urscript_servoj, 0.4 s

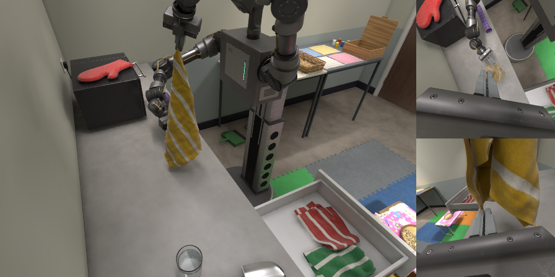R joints 70 14 -90 82 -18 33 60, 486 148 1055, -29 94 -18, 95 30 0, 2. L joints 159 23 -138 82 -46 77 -144, 492 190 1456, 0 -44 -90, -76 58 -28, 2. Torso joints 807. Camera 780 1005 1739, -34 -70 -63, -90 44 0
servoj([1.2222, 0.2401, -1.5753, 1.4337, -0.3176, 0.5776, 1.0462]) # right
rq_move(251) # right
servoj([2.7709, 0.3994, -2.4025, 1.4265, -0.8080, 1.3464, -2.5110]) # left
rq_move(250) # left
set_torso([0.807])

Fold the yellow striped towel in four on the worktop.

servoj([1.2332, 0.2810, -1.5809, 1.5252, -0.2914, 0.4883, 1.0926]) # right
rq_move(255) # right
servoj([2.7629, 0.4080, -2.3868, 1.4201, -0.8690, 1.3452, -2.4073]) # left
